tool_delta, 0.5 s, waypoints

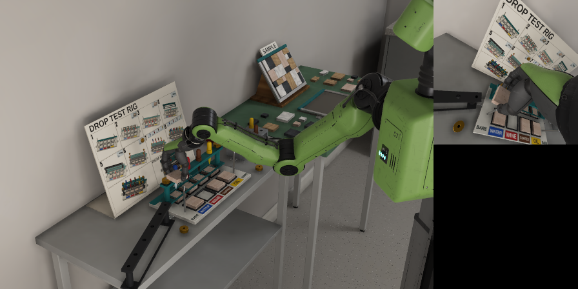R -121 834 1378, 0 100 0, -73 0 69, 39, tips 15 19 124, 24 73 125, 7 73 125, -10 43 56. Base. Camera 972, 0 47 88, 100 0 0

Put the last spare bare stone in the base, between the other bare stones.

R493495494499501500485t501517496i499490498m500492498r500499501 B437503449
